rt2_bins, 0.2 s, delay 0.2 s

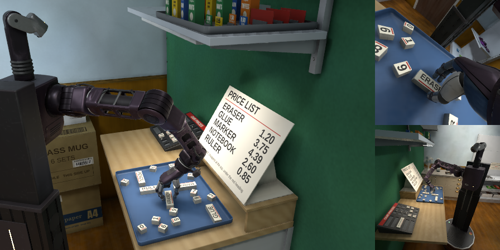R 84 -480 29, 0 0 -100, -33 94 0, 30, tips 12 18 105, 20 61 106, 5 61 105, -8 34 55, -18 33 50. Base. Camera -894 -723 758, 90 16 -40, 18 -98 1

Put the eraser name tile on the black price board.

0 128 128 128 128 128 128 229 129 131 127 127 126 127 128 128 128 128 128 128 128 128 128 128 128 128
